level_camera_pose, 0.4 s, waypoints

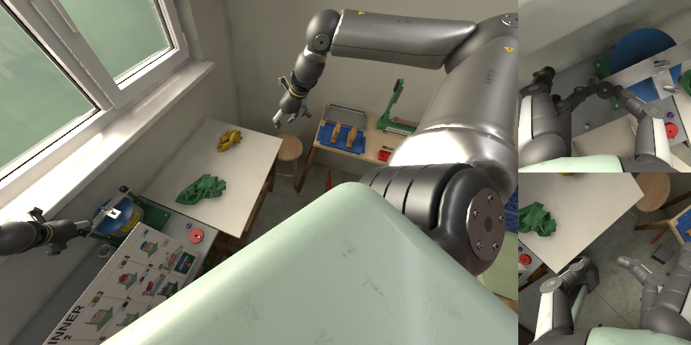R 98 447 523, -13 97 22, 85 0 53, 37, tips 0 -28 145, 23 102 129, 0 26 146, -23 102 129. L -629 622 158, -27 92 29, 77 3 63, 21, tips 0 21 145, 23 -78 145, 0 -18 146, -23 -78 145. Base. Camera 839, 0 84 55, 100 0 0
R524612381487597522585500553037t500500500i500500500m500500500r500500500 L343656289473592529577503563021t500500500i500500500m500500500r500500500 B500500500

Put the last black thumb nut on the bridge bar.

Rt500499500r500499500 L343656290473596513552503586024t500502500i500499499m500498500 B500500499
